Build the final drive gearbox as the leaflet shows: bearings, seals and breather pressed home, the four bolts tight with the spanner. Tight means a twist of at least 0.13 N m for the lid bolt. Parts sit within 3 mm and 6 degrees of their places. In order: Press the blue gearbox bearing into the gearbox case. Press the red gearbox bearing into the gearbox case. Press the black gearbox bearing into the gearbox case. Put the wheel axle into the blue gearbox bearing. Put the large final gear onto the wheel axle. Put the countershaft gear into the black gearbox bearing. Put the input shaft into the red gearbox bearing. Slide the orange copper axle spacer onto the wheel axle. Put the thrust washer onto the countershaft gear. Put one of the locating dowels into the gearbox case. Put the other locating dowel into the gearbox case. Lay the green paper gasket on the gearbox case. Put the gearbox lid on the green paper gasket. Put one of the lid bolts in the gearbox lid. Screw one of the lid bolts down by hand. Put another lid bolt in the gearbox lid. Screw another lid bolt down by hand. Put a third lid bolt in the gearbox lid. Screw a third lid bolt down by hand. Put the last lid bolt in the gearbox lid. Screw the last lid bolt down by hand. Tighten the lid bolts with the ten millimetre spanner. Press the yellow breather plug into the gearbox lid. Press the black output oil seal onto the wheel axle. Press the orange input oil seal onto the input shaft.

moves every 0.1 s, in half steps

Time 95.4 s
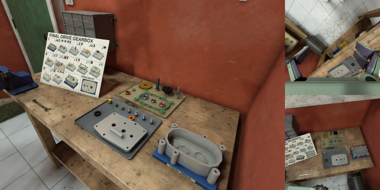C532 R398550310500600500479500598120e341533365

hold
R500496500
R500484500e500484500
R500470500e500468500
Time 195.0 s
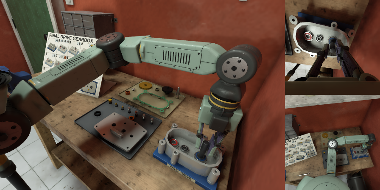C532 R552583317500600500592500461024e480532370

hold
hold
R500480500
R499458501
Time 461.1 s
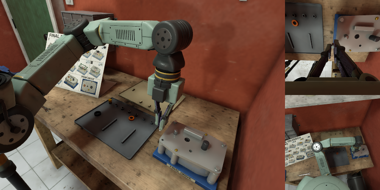C532 R520574330500600499589499454006e449524387

R505486468500416500500e530502488
R505492470500424500500e520488486
R503500475500436500500e517492489
R502512484500460500500e514510497
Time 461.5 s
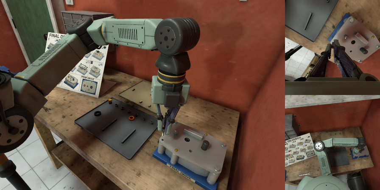C532 R521572324501600500600499505006e454523384

R502518493500480500500e513524504
R500514497
hold
R500500500
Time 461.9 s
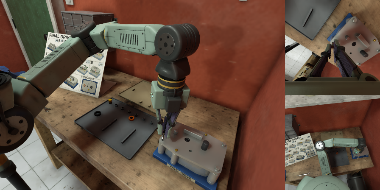C532 R521575324501600500600499510006e455526385

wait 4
R500502500
R501504499499498501500
R501504499
R500502500500500500500
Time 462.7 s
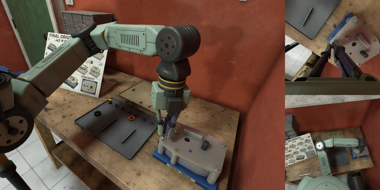C532 R521575324500600500599500511006e456527385

hold
hold
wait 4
R500502500
R500506500
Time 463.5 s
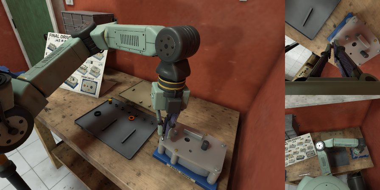C532 R521576324500600500599500511006e456527385

R500508500
R500508500
R500510500
R500510500
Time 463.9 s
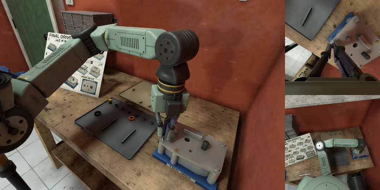C532 R521578324500600500599500511006e456527385

R500510500
R500508500
R500508500
R500510500
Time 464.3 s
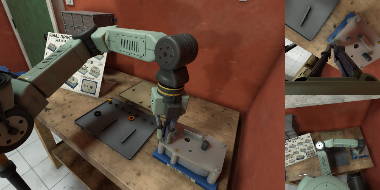C532 R521580324500600500599500511006e456528385

R500510500
R500506500
R499504501
hold
R500500500
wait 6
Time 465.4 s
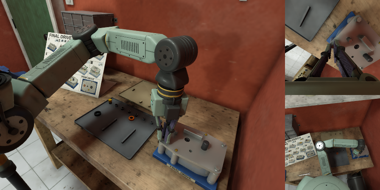C532 R521581324500600500599500511006e456529386

R501500501500508500500
R501500501500548500500
R501500501500590500500
R501500501500610500500
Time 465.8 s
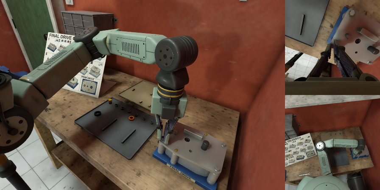C532 R521581324500600500597500476006e457532386

R501500501500614500500
R500500500500612500500e504510501
R500500500499614499500
R500500500499612499500e497496500
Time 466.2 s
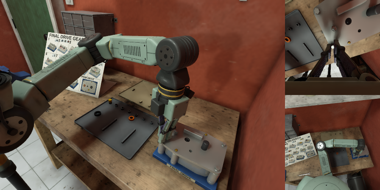C532 R522581324500600500544500410006e459537387

R500500500500612500500
R499500499501614499500e500498500
R499500499499612499500e500500500
R499500499500612500500e497494500
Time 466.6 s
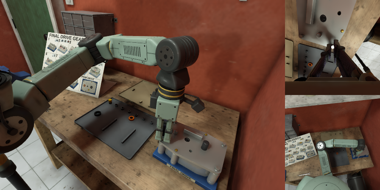C532 R522581324500600500462500408006e459536387

R497500500500616500500e500502500
R497500500500614500500e499502501
R497500500500614500500e497496500
R497500500500614500500
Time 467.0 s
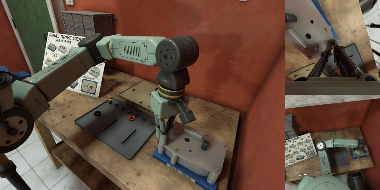C532 R522581324500600500405500469006e459536387

R496500501500614500500e500502500
R496500501500614500500e497496500
R496500501500612500500e496490499
R496500501501616501500
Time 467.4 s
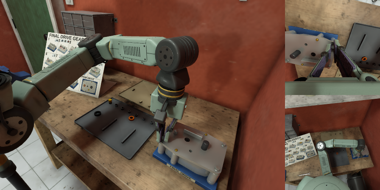C532 R522581324500600500415501552006e459536387

R497500503501614499500e499496499
R497500503500612500500e496496501
R497500503501612499500e501500499
R497498503501612499500e500500500
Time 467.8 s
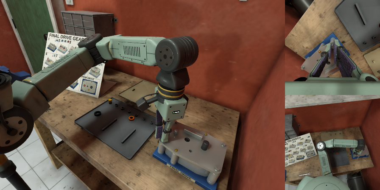C532 R522581323500600499484501599006e459537387

R499498504501608499500
R499498504501566499500
R499498504501522499500
hold
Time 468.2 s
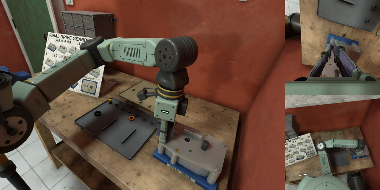C532 R522581323501600499535500594006e460539387

hold
R500500500500500500500
hold
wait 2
R499500501500500500515
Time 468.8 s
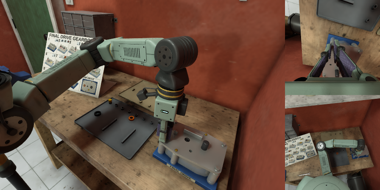C532 R522581323501600499535500593006e460539387

R499500501500500500511
hold
R500500500
R501500499500496500500
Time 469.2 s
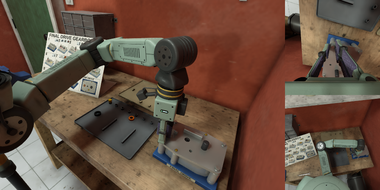C532 R522581324501600499535500594017e460539387

R501500501501460501500
R500498503501414501500
R499498501500390500500
R499500501500386500500
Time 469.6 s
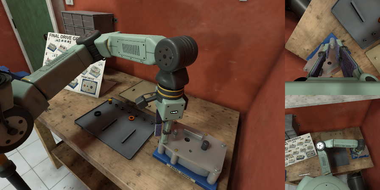C532 R521581324500600500471500596017e458534386

R500500500500386500500e483454491
R501500499500386500500e492474494
R500500500499386501500e496490499
R501502501499386501500e499502501
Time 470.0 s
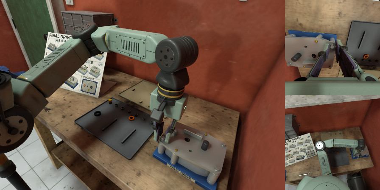C532 R522581324500600500409500540017e456527385

R501500501500384500500e497496500
R500500500500384500500e500502500
R499500499500384500500e497496500
R500500500500386500500e500500500
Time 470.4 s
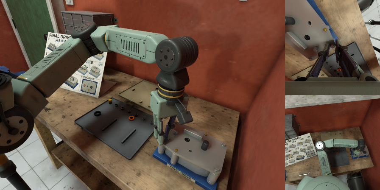C532 R522581324500600500411500455017e456527385

R500500500500386500500e500498500
R500500500500386500500e503508503
R500500500500384500500e499496499
R500500500500384500500e500502500
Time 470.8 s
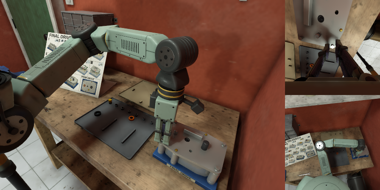C532 R522581324500600500476500403017e456527385

R500500500500384500500e499496499
R500500500499386501500e500500500
R500500500499388501500e500502500
R500500500500384500500e501506501
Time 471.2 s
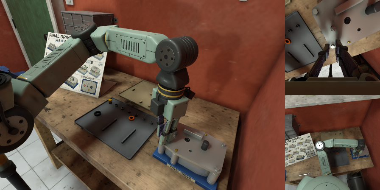C532 R522581324500600500560500420017e455527385

R500500500500386500500e500498500
R500500500500386500500e500500500
R500500500501386501500e499496499
R500500500499388501500e501502499
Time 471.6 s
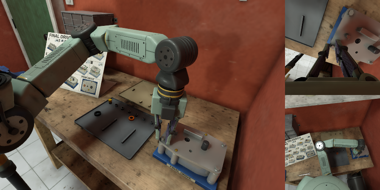C532 R522581324500600500600500494017e455527385

R500500500500426500500
R500500500500470500483
hold
hold
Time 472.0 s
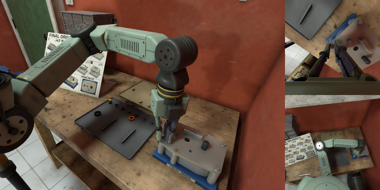C532 R522581324500600500598500517010e455526385

hold
hold
hold
R501500501500504500500
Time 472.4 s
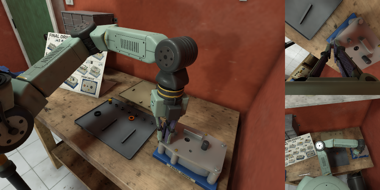C532 R521581324500600500599500517007e455526385

R501500501500540500500e508522506
R501500501501586499500
R501500501501610499500
R501500501500614500500
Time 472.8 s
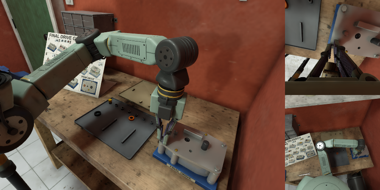C532 R522581324500600500589500455006e458532386

R501500501499616499500e510530504
R500500500499616499500e503512503
R500500500500614500500e501506501
R500500500500616500500e500500500
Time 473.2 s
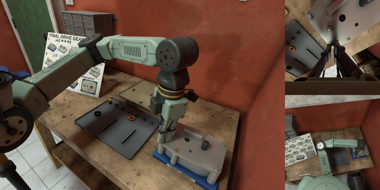C532 R522581324499600500522500403006e459536387

R500500500500614500500e500500500
R499500499500614500500e497494500
R499500499499614499500
R497500500499616499500e497498500
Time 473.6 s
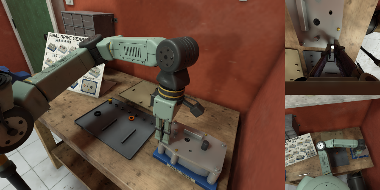C532 R522581324500600500440500420006e459537387

R497500500500616500500
R497500500500614500500e500498500
R497500500500614500500e499500501
R497500500500616500500e497494500
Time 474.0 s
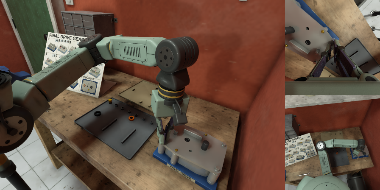C532 R522581324501600500400501495006e459537387

R496500501500616500500e497496500
R496500501500612500500e500502500
R496500501501614501500e500500500
R497500503503614500500e503506500
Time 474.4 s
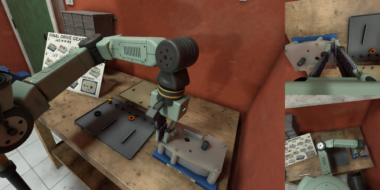C532 R522581323500600500432500573006e459537387

R497498503501616499500e497496500
R497498503500614500500
R497498503500616500500e497496500
R499498504501610499500e497494500
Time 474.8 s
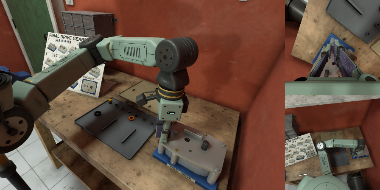C532 R522581323500600499512501599006e459537387

R499498504501574499500
R499498504503530500500
hold
R499498504500500500500
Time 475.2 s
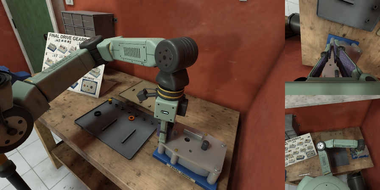C532 R522581323500600500535500594006e460538387

hold
R500500500500500500500
hold
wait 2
R499500501500498500514
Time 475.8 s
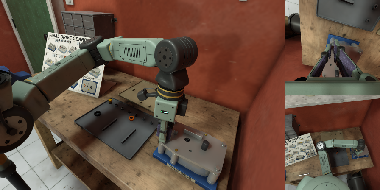C532 R522581323500600499535500594006e460538387

R499500501500500500511
hold
R500500500
R501500499500498500500
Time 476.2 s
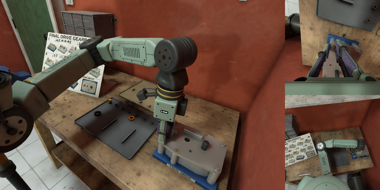C532 R522581324500600499535500594017e459538387

R500500500501468501500
R500498503501422501500
R500498503500394500500
R501498501500386500500
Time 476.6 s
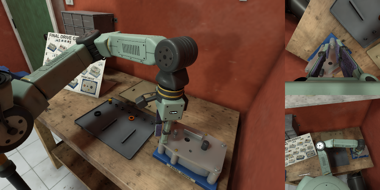C532 R522581324500600500475500597017e458533387

R500500500500386500500
R500500500500388500500e490476496
R500500500499384501500e494486497
R500500500499386501500e500500500
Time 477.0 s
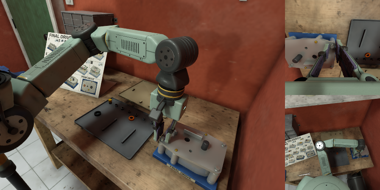C532 R522581324500600500410500544017e456527385

R500500500500384500500e497496500
R500500500500384500500e500502500
R500500500500384500500e499496499
R500500500500386500500e501504501
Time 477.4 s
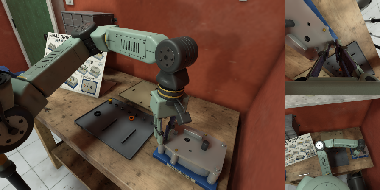C532 R522581324500600500409500459017e456527385

R500500500500384500500e500498500
R500500500500386500500e501506501
R500500500500384500500e499496499
R500500500499386501500e499502501
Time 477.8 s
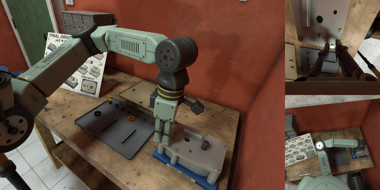C532 R522581324500600500472500404017e456527385

R500500500499384501500e499494499
R500500500500384500500e501504501
R500500500501386501500e503504500
R500500500500386500500e503506500
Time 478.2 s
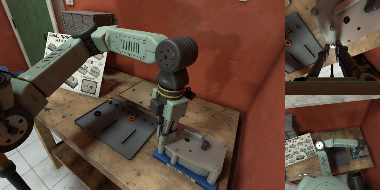C532 R522581324500600500556500417017e456527385

R500500500500388500500e499496499
R500500500499386501500e500500500
R500500500499384501500e499496499
R500500500500386500500e500500500
